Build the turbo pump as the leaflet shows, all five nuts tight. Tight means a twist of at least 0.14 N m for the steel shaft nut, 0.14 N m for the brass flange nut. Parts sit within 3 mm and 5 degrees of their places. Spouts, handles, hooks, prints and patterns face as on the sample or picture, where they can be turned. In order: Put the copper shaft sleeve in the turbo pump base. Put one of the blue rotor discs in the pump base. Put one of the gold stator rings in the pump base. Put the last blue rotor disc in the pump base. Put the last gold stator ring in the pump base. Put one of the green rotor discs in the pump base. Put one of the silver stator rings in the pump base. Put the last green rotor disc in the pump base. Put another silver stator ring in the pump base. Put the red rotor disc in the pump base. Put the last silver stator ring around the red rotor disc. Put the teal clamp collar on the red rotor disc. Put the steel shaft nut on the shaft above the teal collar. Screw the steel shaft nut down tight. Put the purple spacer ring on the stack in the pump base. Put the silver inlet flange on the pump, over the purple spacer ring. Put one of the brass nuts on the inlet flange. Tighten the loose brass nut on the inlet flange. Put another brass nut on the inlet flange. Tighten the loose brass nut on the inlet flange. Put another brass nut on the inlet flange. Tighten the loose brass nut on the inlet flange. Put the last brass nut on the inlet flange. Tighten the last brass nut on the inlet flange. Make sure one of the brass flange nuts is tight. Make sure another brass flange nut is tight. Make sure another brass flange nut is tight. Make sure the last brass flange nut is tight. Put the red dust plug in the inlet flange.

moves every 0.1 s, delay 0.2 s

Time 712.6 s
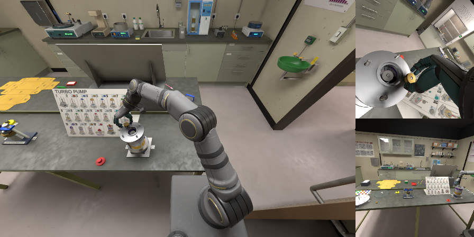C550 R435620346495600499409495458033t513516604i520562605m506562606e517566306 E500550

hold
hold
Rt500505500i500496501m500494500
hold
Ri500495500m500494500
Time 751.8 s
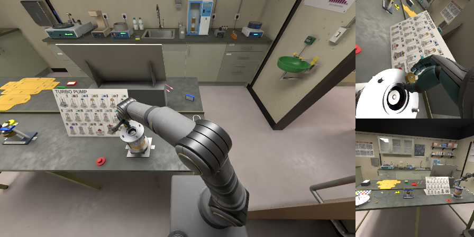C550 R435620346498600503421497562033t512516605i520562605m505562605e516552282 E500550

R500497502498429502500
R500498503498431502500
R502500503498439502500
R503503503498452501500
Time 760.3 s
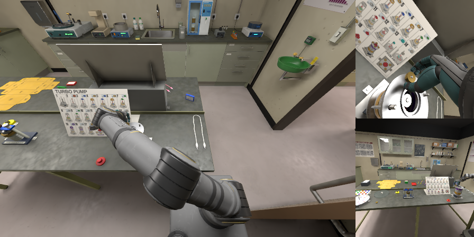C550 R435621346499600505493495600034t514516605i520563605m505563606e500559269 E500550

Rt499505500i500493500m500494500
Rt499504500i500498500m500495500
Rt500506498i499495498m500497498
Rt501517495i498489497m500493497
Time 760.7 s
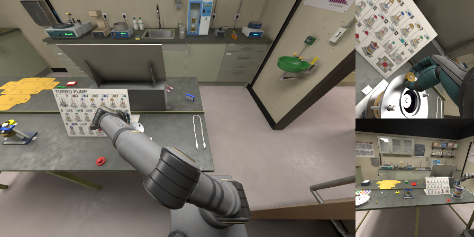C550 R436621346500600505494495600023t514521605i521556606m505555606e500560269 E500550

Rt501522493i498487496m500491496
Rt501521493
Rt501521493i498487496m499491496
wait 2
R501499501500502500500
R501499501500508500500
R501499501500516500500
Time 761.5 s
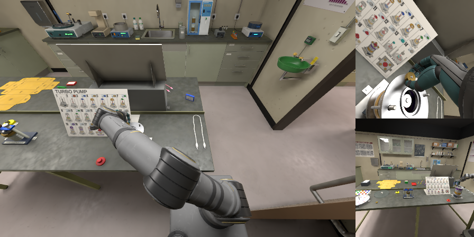C550 R436621346500600505493495600019t513523604i521555606m504554605e500560269 E500550

R501499501500522500500
R501499501500524500500
R502499501500525500500
R502499501500523500500t506521493i497487496
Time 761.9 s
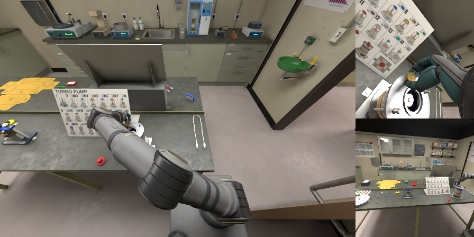C550 R435621346500600505511495599018t511523604i521555606m504554605e497562269 E500550

R502499501500516500500
Rt509523492i497486496m500491497
Rt510525491i497486495m500490496
Rt510526490i497485495
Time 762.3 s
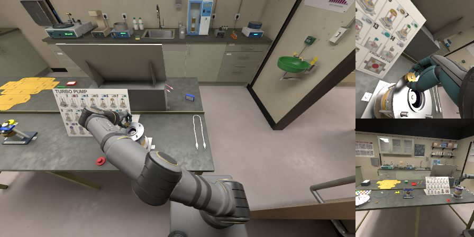C550 R436621346502600505533495594017t508523604i521554606m504553604e492569271 E500550

Rt511524491i497486495
Rt511521493i498488496m500493498
R501499501500502500500t511519494i498489496m500494498
R501500501500508500500t511517494i498490496m500495498
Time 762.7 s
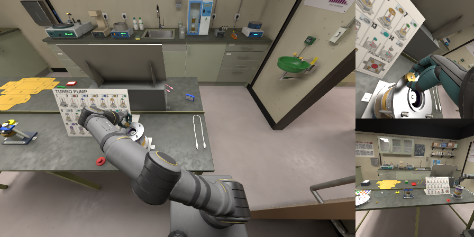C550 R436621346502600505534495594017t509523604i521553606m505553605e491569271 E500550

R501500501500514500500t510515496i497491497m500496499
R501500501500519500500t510513496m500497498
R501499501500519500500t511516495m500496498
R501500501500514500500t512517495i498490497m500495498
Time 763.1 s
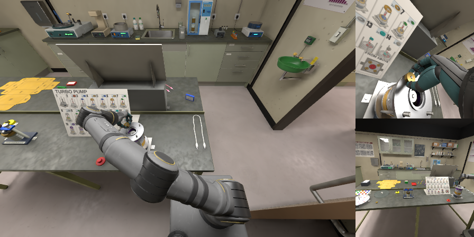C550 R436621346502600505543495590018t509523604i521553605m505553605e490571272 E500550

Rt513522492i497487495m500492497
Rt514526489i497485494m500490496
hold
hold
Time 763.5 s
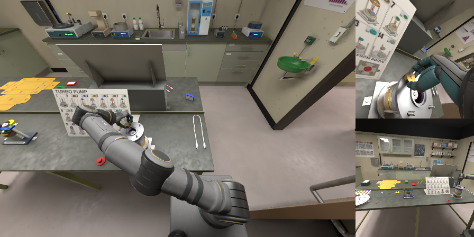C550 R436621346503600504555495583017t509523604i520553605m505553605e487577276 E500550

Rt511519494i498489496m499494497
Rt503505499i499497499m500498499
Rt500499500i500501500m500501500
Rt500499500i500501500m500501500
R501499501500501500500t501498500i500502500m500502500
Rt502498500i500503500m500503500
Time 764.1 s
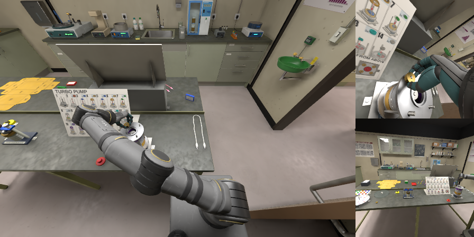C550 R436621346503600504556495583020t507522604i521554605m505554605e487577276 E500550

Rt503494500i499507500m500507500
R501500500t504490500i499510500m500510500
Rt504492501
Rt503497501
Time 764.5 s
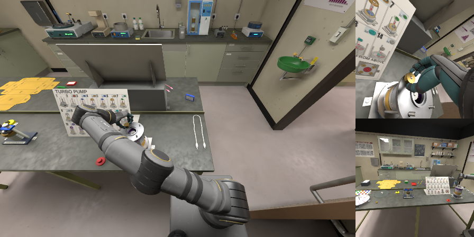C550 R436621347503600504556495583029t509517604i520559605m505559605e487577277 E500550

hold
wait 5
R501496501
R501485501
R500472501500497500500
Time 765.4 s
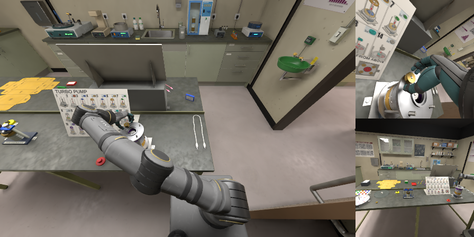C550 R436621346503600504556495583040t513513605i520566605m505565605e487577277 E500550

R495464500500488500500
R489465500500476500500
R483477500500464501500
R479491499499456501500
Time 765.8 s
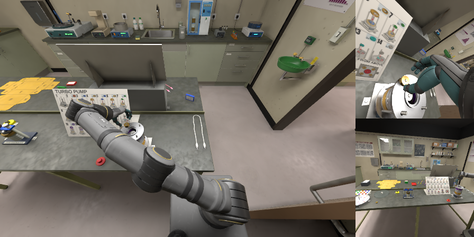C550 R435613346503600505551495586040t513513605i520566605m505565605e488576277 E500550

R477501499500452500500e518474486
R476505499500451500500
R476506499500452500500
R477506499500454501500
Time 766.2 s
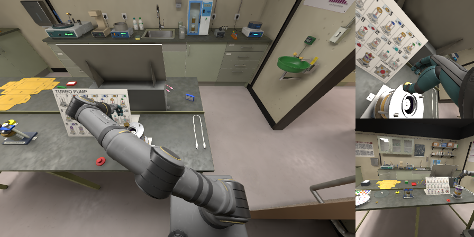C550 R427609346501600505504495600040t513513605i520566605m505565605e493567274 E500550

R481505500500460501500
R485503500500469501500
R491501501500481501500
hold
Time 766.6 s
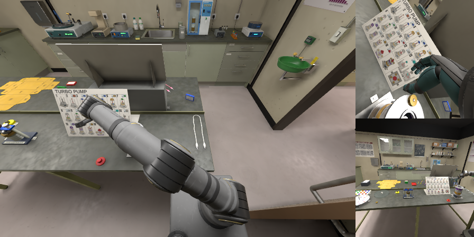C550 R420611346498600504455495589040t513513605i520566605m505565605e498562275 E500550

hold
hold
hold
B500501500
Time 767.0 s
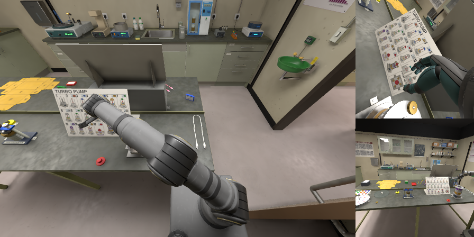C550 R418612346497600504445495583040t513513605i520566605m505565605e500561278 E500550

B500505500
B499510500
B499516500
B498521500
B498526500
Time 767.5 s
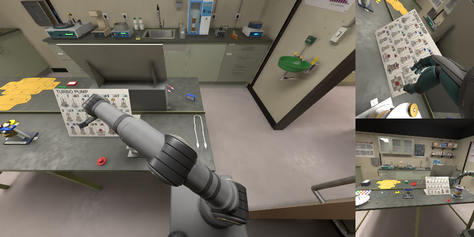C550 R418612346497600504445495583040t513513605i520566605m505565605e500562278 E500550

B498530500
B498535500
B498540500
B497545500
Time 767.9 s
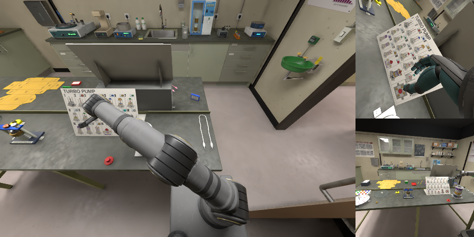C550 R418612346497600504445495583040t513513605i520566605m505565605e501562278 E500550

B497550500
B496554500
B496557501
B496560501
